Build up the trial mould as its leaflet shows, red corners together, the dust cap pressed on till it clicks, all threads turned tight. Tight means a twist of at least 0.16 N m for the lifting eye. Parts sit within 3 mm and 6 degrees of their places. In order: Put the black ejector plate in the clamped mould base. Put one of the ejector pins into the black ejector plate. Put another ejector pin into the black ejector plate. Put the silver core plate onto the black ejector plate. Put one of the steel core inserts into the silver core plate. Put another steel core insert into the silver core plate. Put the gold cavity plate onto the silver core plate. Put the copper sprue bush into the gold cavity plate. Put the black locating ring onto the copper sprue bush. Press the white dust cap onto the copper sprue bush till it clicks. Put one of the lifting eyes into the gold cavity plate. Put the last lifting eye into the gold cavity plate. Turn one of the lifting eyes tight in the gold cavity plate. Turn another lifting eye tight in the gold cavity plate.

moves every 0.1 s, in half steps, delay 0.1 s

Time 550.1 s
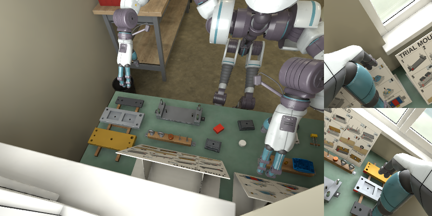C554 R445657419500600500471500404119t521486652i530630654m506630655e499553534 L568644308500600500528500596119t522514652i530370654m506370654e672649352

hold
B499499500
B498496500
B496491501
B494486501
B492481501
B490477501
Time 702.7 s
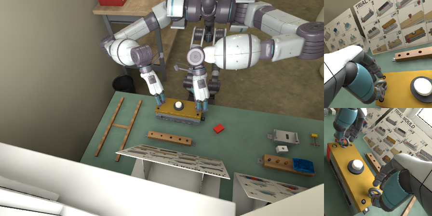C554 R475692403500600500533500406020t521538653i534578654m509579654e395677508 L527693389500600500476500597021t522462653i533421654m509420654e634622409

Rt500506499i500496499m500497499 Lt500494498i500504499m500503499
Rt500500501i500498500m500498500 Lt500500501i500502500m500501500
Rt500502500i500495500m500496500 Lt500498501i500504501m500504501
Rt500502501m500496501 Li500503501m500503501
Rt500504500i500495500m500495500 Lt500496500i500506500m500505500
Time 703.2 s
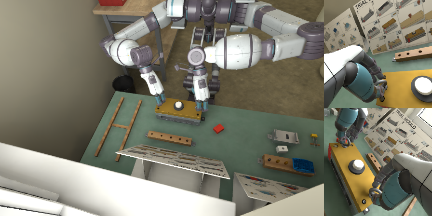C554 R475692403500600500534500406014t521540653i534574655m509576654e395677508 L527693389500600500476500597016t521461653i533425655m509423655e634622409

Rt500504500i500495500m500495500 Lt500495500i500507500m500506500
Rt500505500i500499500m500495500 Lt500495500i500507500m500505500
Rm500499500 Lt500495500i500503499m500505500
R498500501t500501499i499498499m500499499 Lt499500500i500501499m500505500
Rt501510497i499492498m500494497 Lt500497499i500505498m500501499
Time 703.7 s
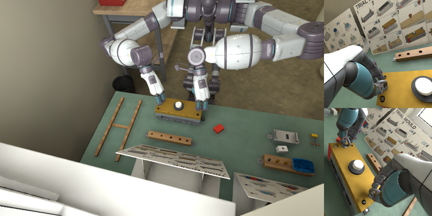C554 R475692403500600500534500406006t522545654i534571655m509571655e395677508 L528693389500600500475500597005t522456654i534430655m509430655e634622409

Rt502518493i498488496m499489495 Lt501488496i498510497m499505497
Rt502524491i497485495m499487494 Lt502478492i497514496m499509495
Lt503473489i496516494m499511494
R498498501500502500500 L498500501500504500500t503474490
R498498501500514500500 L498500501500512500500
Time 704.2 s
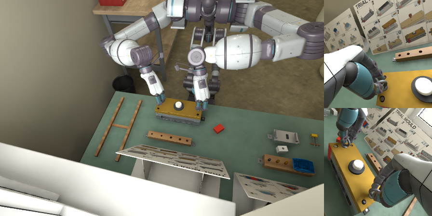C554 R475692403500600500533500406002t522547653i534569655m510570654e395677508 L527693389500600500476500597002t522454653i534432655m509431654e634622409

R498500501500524500500 L500500500500520500500
R500500500500530500500 L500500500500522500500
R500498500500532500500 L500498500500524500500e528500508
R498498501500532500500 L500500500500524500500
R498500501500532503500 L500500500500524500500
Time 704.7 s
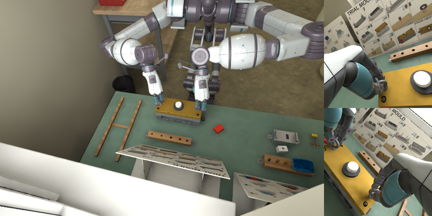C554 R475692403501600500512500401002t521546653i533568655m510570654e395678506 L527693389500600500493500600002t522455653i534432655m509432653e639623410

R500500500500532503500 L500498500501524502500
R500498500501532502500 L500500500501526502500
R500500500500530500500e509496479 L500500500500528500500e530502511
R500500500500530500500t505524491i498490496m498486494 L500498500500530500500m499508496
R498500501500532500500 L500498500500532500500
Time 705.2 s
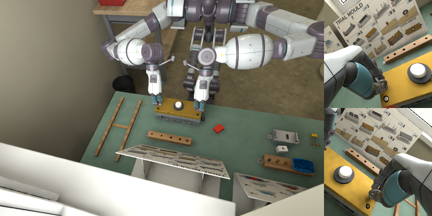C554 R475692403500600499485500401002t520546653i533566654m510571655e397678502 L527693389500600499515501599002t523455653i534431656m509434653e646624412

R499500498501532502500 L499500498501532502500
R499500498501532502500m498484492 L499500498501532502500t500474490i496518493m500506497e532504512
R499500498501532502500 L499500498500532500500
R498500501500532500500e515494471 L499500498500532500500
R498500501500532500500t507525490i498493497e510480472 L500500500500532500500m500504498
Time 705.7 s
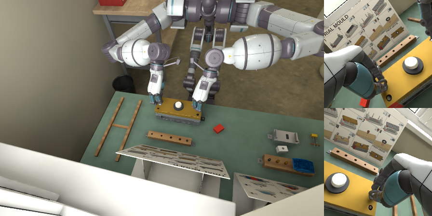C554 R475692402500600500458500409002t519546653i533565654m510572655e401678495 L527693388500600499541501591002t524455653i533430656m509435652e653625415

R500500500501532502500e506466473 L500500500501532502500
R500500500501532502500e508462472 L500500500501534502500
R499500498503532500500e506460473 L499500498500534500500
R497500500502528499500t509525490m498482491e507466478 L499500498500530500500t497474489m499502499
R497500500500518500500
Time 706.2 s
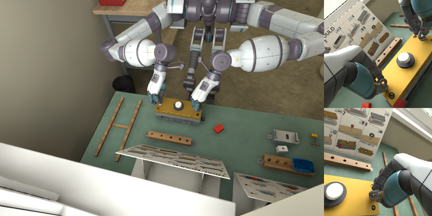C554 R475692402500600500436500423003t518545653i532564653m510573655e402671489 L527693388500600499564501577002t526456654i533428656m509437652e659628417

R498500501t510526490i500495498 Lt495473489m500500501
Lt494474490m500505498
hold
R500500500500496500500t507517494i499498499m497487494e495486504 L498500501500498500500t496483494i499513495m499503498
R500500500500476500500t502504499i499500500m499497499e478464527 L498502501502478499500t499496499i500503499m500499500
R498500501502458499500t500499500m500501500 L498502501502458499500t500500499i500499500m500498501
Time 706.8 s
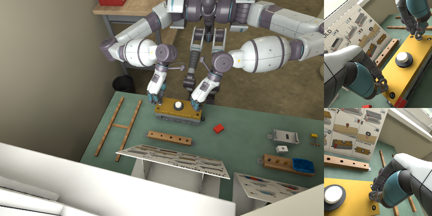C554 R475692402500600500433499425003t518545653i533564653m511573655e403668488 L527693388500600499566501575002t526456654i533428656m509438651e660628418

R498500501502454499500i500501500e468482549 L498500501500452500500t500501500
R498500501500458497500t500499500m501502500 L498500501500458500500i499498500m500499500
R500496500499464498500i500500499 L500498500500464500500t501501500m500499499
R500490500499470498500t500498500i500500499m500503500 L500490500499470498500t501501500i500497500m500498499
R498478501499476498500t501495500i500507500m500505500 L498478501499478498500t499505500i500494500m500493500e475474495
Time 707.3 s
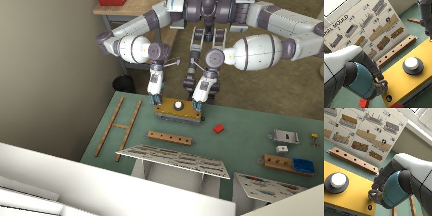C554 R475692402499600500463500407008t518543653i533567654m511575655e396663498 L527693388499600500536500593008t526458654i532426656m509434653e653626415

R498464501500484497500t501498500i500505500m499501500 L501464502499484498500t498502499i500497499m500495500
R497450505t502496500i500508500m499502499 L507450502t497504499i501496499m500492501
R492444509500498500500t502495500i500508500m499504499 L514446504t497505500i501496499m500492502
R480442517t502491500i500511501m499508499e489470518 L524442506t497508500i501493499m500489501
R470446526t501490500i500511501m499510500 L535446510502500499500t498510500i501492499m500489501
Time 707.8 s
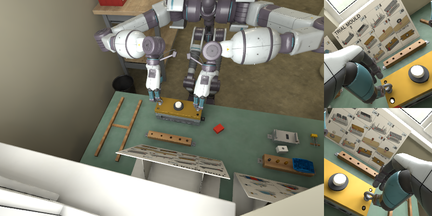C554 R474683403500600500475500403020t520537653i533577654m510579655e395660500 L528684388500600499525501597021t524463653i533421655m509424653e651621415

R459448535t501489500i500511501m499510500 L547446512t499511500i500490500m500489501e547474530
R455452539t501489500i500511500m500510500 L553450515t499511500i500490500m500489500
R452454539t500489500i500511500m500510500 L558452515t500511500i500489500m500489500
R459462535t500493500 L553460515m500492500
R476476521 L531476508t500503500
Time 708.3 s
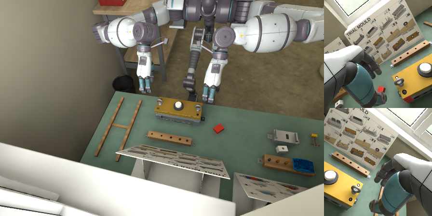C554 R464670412500600499475499403053t521521653i533594655m509595654e390653512 L540670392500600500525500597052t521479653i533406655m509406654e663616423

L510494502
hold
hold
hold
hold
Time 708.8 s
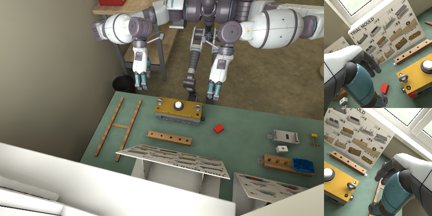C554 R461667414500600500475500403060t521518653i533598655m509599654e389652515 L544668392500600500525500597060t521482653i534402654m509402655e666616425

R501498502 L503498500
R503500500 L504500499
R503500500
hold
hold
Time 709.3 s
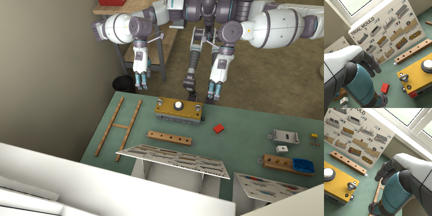C554 R461667415500600500475500403060t521518653i533598655m509599654e389652515 L545667393500600500525500597060t521482653i534402654m509402655e667616425

hold
hold
hold
hold
hold
